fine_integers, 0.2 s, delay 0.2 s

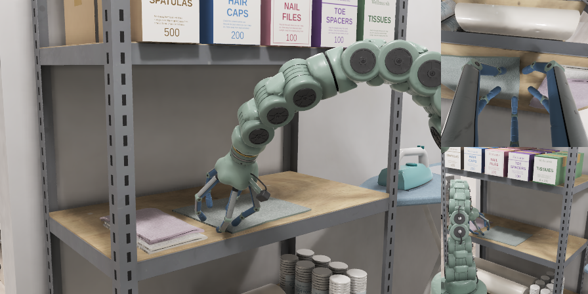R 547 277 978, 56 -10 -82, 66 66 37, 64, tips 0 -38 192, 36 -12 191, 22 31 192, -22 31 191, -36 -12 192. Camera -379 970 1329, 79 -59 -16, -60 -80 0
54748,27728,97818,10846,23030,2035,6381,0,-3842,19175,3557,-1156,19142,2236,3078,19172,-2225,3062,19135,-3624,-1177,19165

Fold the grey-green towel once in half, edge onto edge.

54790,27197,98551,10547,22902,1348,6381,0,-3821,19137,3592,-1200,19158,2252,3100,19177,-2225,3062,19191,-3615,-1193,19148
